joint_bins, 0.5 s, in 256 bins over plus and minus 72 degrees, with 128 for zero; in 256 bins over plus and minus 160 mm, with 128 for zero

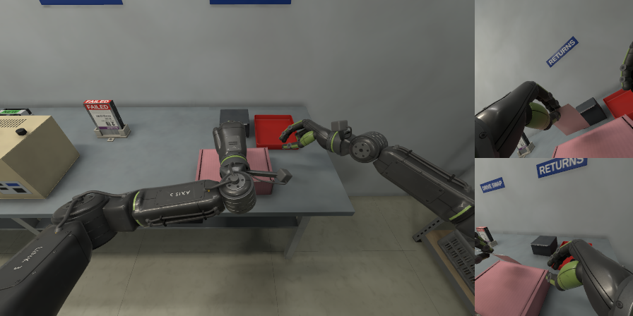R joints 50 55 -53 96 81 -26 37, 588 -179 134, 18 74 -65, 97 -2 25, 11, tips 15 34 125, 23 60 125, 6 60 126, -10 40 66, -22 39 60. L joints 61 13 -81 106 -27 -92 80, 562 -19 182, 79 6 -60, -60 -3 -80, 0, tips 15 -40 124, 23 -51 125, 6 -52 125, -10 -43 56, -22 -42 51. Torso joints 370. Base. Head -3 44. Camera 104 -6 543, 72 -4 -70, -5 -100 0

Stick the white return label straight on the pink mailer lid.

128 128 128 128 128 128 128 31 128 128 128 128 128 128 128 128 128 128 128 128 128 128 128 124 131 127 128 125 132 134 0 128 128 128 128 128 128 128 128 128 128 128 128 128 128 128 128 128 128 128 128 128
